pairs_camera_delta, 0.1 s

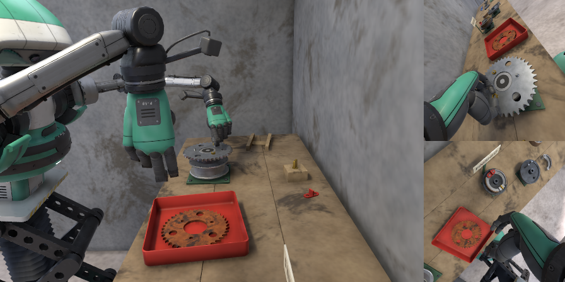R -78 30 523, 0 52 85, 10 85 -52, 39, tips 16 19 124, 24 74 125, 6 73 125, -10 40 66, -22 39 60. L 15 17 1005, 7 94 33, -20 -31 93, 2, tips 17 -34 106, 18 -57 107, 7 -45 63, -10 -43 56, -22 -42 51. Base. Camera 1249, -7 -95 -32

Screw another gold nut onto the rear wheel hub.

R: position x=+1 y=+1 z=+0 rotation rx=+0.0 ry=+0.0 rz=+0.0 grip=-1 thumb thumb_x=+0 thumb_y=+0 thumb_z=+0 index index_x=+0 index_y=+0 index_z=+0 middle middle_x=+0 middle_y=+0 middle_z=+0 ring ring_x=+0 ring_y=+0 ring_z=-1 little little_x=+1 little_y=+0 little_z=+0 | L: position x=+1 y=+2 z=-2 rotation rx=+2.2 ry=+27.7 rz=+9.9 grip=-2 thumb thumb_x=+0 thumb_y=-5 thumb_z=-2 index index_x=+1 index_y=+7 index_z=-4 middle middle_x=+0 middle_y=+0 middle_z=+0 ring ring_x=+0 ring_y=+0 ring_z=+0 little little_x=+1 little_y=+0 little_z=+0 | base forward=+0 left=+0 turn_left=+0.0
